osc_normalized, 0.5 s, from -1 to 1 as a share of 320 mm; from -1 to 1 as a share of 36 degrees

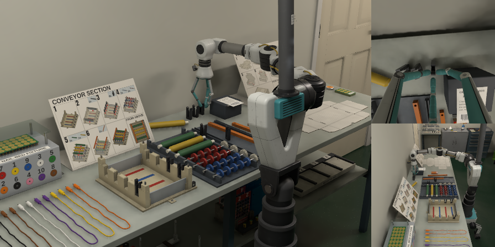R 748 -321 57, 0 0 -100, -57 -82 0, 17, tips 0 -14 200, 13 8 200, -13 8 200. Base. Camera -1076 1432 1033, 69 -61 -39, -67 -75 1

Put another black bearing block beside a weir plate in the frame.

[0.000, 0.000, 0.000, 0.000, 0.000, 0.000, 1.00, 0.000, 0.007, -0.004, -0.009, -0.004, -0.006, 0.013, -0.005, -0.007, 0.000, 0.000, 0.000]
